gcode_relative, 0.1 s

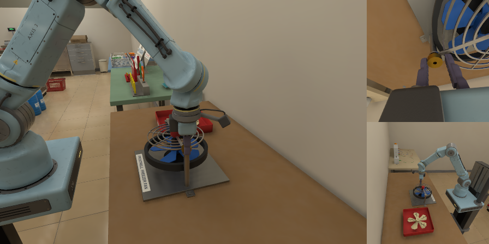R 506 -180 139, 1 0 -100, 25 97 0, 31. Base. Camera 356 -621 429, 28 87 -41, 95 -31 -2

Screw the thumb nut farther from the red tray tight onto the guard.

G91 G1 X-0.2 Y-0.3 Z0.8 A0.0 B0.0 C0.0 S37.0
